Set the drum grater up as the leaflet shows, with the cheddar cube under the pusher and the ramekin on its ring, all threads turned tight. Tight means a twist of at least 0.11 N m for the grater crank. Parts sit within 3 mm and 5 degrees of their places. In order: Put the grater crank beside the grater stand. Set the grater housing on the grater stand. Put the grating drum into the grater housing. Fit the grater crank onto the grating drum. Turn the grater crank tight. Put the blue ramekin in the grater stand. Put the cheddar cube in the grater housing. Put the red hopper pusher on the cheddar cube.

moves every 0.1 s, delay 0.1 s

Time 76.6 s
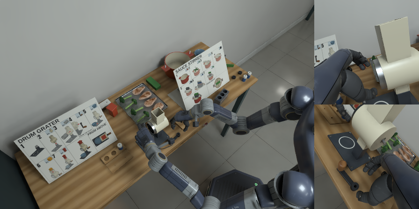C554 R529775405493599485406499535048t515516624i524578625m506578625r490540566l479539560e618774407 L484757392501577563560550438054t515488624i524418625m506419625r490460566l479461560e554754293

L508500507499502500500
L509499508
L508499506
L508500505e498498500
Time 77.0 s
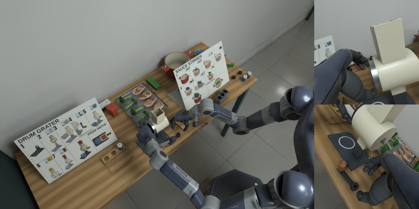C554 R529775405493599485406499535048t515516624i524578625m506578625r490540566l479539560e618774407 L487758394502578563559549437055t515488624i524418625m506419625r490460566l479461560e553754293

L506500504
L505499503
hold
hold
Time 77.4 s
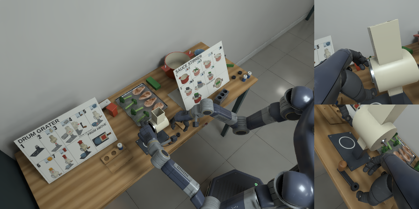C554 R529775405494599485406499535048t515516624i524578625m506578625r490540566l479539560e618774407 L488758395502578563560550437055t514488624i523418625m506419625r490460566l479461560e553754293

R502509501499500500500
R502518500t500505500i500496500m500496500 Li501500500
R502520500499499500500i500498500m500498500r500500499l500500499
R502518499t500512498i499495499m500495499r500500498l500500498 Li502500501
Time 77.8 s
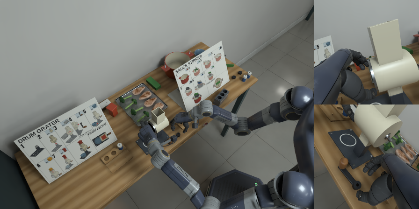C554 R529780405494598484406500534044t515518625i524576625m506576625r490540566l479539560e620775407 L488758395502578563560550437055t514488624i523418625m506419625r490460566l479461560e553754293

R501517499t500502500i500499500m500499500r499500500l500500499 Lt502501501
R501516498t500507499i500495500m500496500r500500499l500500499
R501514498t500496501i500499501m500500501r500500501l500500501 Li502501500
R501513499
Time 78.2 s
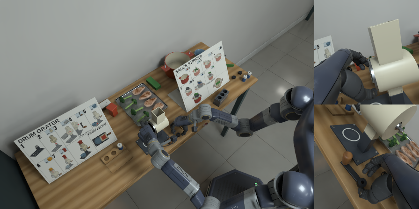C554 R529787404494598483406500534033t515525624i524572625m506573625r490540565l478539558e624777406 L488758395502578563560550437055t515489625i524418626m506419625r490460566l479461560e553754293

R501508500i500501500m500501500 Lt502500500
hold
hold
R502502500t500505500i500495500m500497501
Rt500506500
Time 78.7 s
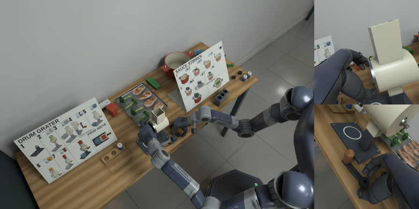C554 R529790404493598484406499534037t515521625i523573625m506572624r490540566l478539559e625778405 L488758395502578563560550437055t515488625i524418626m506419625r490460566l479461560e553754293

Ri500495500m500496501 Li501500499
Rt500505500i500495500m500496500
Rt500505500i500495500m500495500 Lt502500499
Rt500505500i500494500m500495500
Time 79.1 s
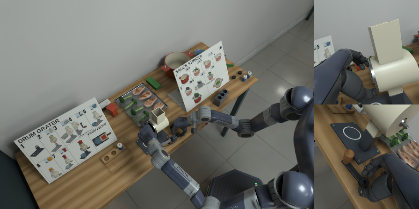C554 R528789404493598484406499534026t515527625i523567626m506570625r490540566l478539559e625778405 L488758395502578563560550437055t515488625i524418625m506419625r490460566l479461560e553754293

Rt499500500i500499500
Rm500496500
Rm500496500 Li501501501
Rm500496500
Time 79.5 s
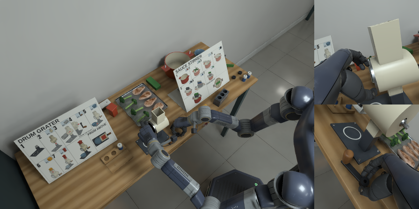C554 R528789404493598484406499534022t515529625i524565626m506565625r490540566l478539559e625778405 L488758395502578563560549437055t515488624i524418625m506419625r490460566l479461560e553754293

Rm500496501 Lt501500501
Rt500502500i500499500m500501501
Rt501510498i500495499m500498499r500500499l501500499
Rt502518494i499491497m500494497r500500497l501500497
Rt502523492i498489496m499491496
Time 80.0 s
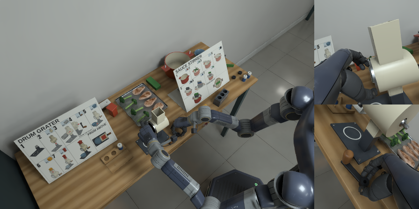C554 R528789404493598484406499534019t515529625i524564626m506563625r490540566l479539559e625778405 L488758395502578563560550437055t515488625i524418626m506419625r490460566l479461560e553754293

Rt502520493m499491496r500500497l501500497
Ri498489496m499490496r500500497l501500498
Rl500500498
Ri499489497m500491497r500500497l500500498
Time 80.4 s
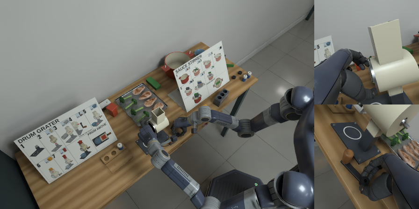C554 R528790404493598484406499534016t515532624i523563625m506562624r490540561l479539555e625778405 L488758395502578563560550437055t515488625i524418626m506419625r490460566l479461560e553754293

R503500501
R503489501t502520493r500501497l500501498 Li501500500
R505476501498501501500
R509466501493503504500t501513496i499493498m500494497r500501498l500501498
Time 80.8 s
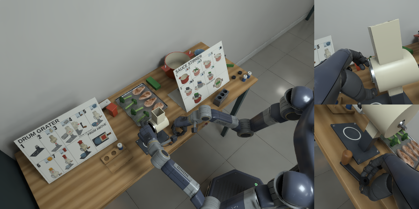C554 R529787404494598483406500534015t515532624i524562625m506562625r490540558l479540553e625778405 L488758395502578563560550437055t515488625i524418626m506419625r490460566l479461560e553754293

R514464501489505507500r500501498
R516468502486506508500t501514496i498492498m500493497l500501499
R515474502484506508500r499501499l500501499
R513479502484507507500t501516495i498491497m500492497r499502499
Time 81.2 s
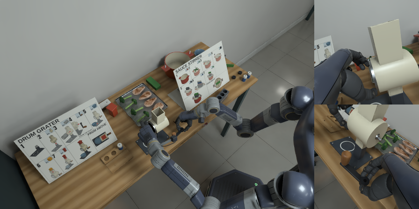C554 R534772404482593468409497542016t515532624i524562626m506562625r490541556l478541551e625778405 L488758395502578563560550437055t515488625i524418625m506419625r490460566l479461560e553754293

R511481503484507507500
R509483504484507507500
R508485504484507506500 Lt502500499
R507487504484506506500
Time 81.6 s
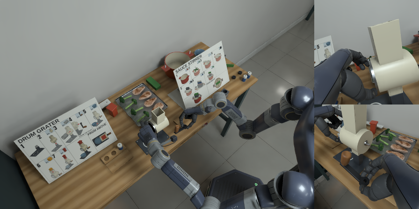C554 R537764404468580449415499552015t514532624i524562625m506562624r490543556l478542551e629780404 L488758395502578563560550437055t515488625i524418625m506419625r490460566l479461560e553754293

R506489504483506506500
R505491505483507505500
R504492505483507505500
R503494505483507505500 Lt501500501
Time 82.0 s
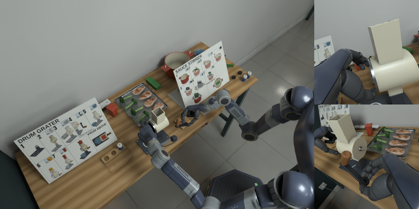C554 R538759405456562435420506560015t515532624i524562625m506562625r490543556l478542551e633782403 L488758395502578563560550437055t515488624i524418625m506419625r490460566l479461560e553754293

R502496505484507505500
R500497505484507505500
R498498506483507504500
R496500507483508504500
